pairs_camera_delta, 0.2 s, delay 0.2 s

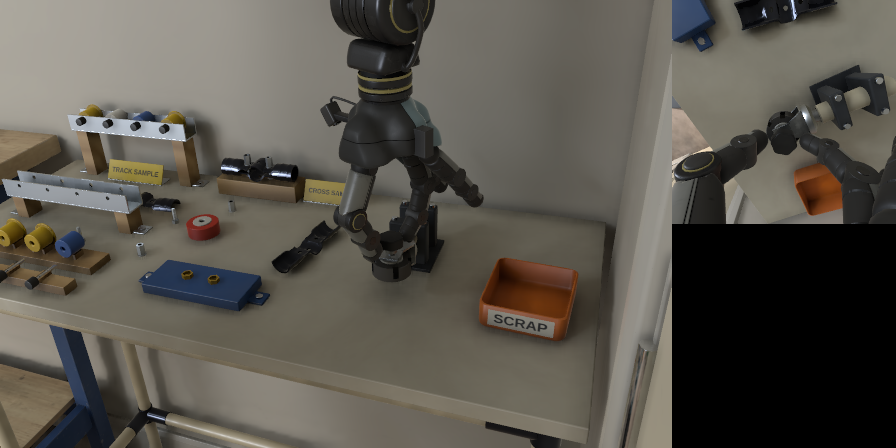R 67 12 811, 7 87 48, 75 -36 55, 38, tips 0 -32 176, 30 125 156, 0 29 178, -30 124 157. Camera 500, -6 -87 -49

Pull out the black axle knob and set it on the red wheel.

position x=+0 y=+0 z=+0 rotation rx=+3.2 ry=+41.2 rz=+22.8 grip=+1 thumb thumb_x=+0 thumb_y=-1 thumb_z=+0 index index_x=+0 index_y=-1 index_z=+0 middle middle_x=+0 middle_y=+0 middle_z=+0 ring ring_x=+0 ring_y=+0 ring_z=+1
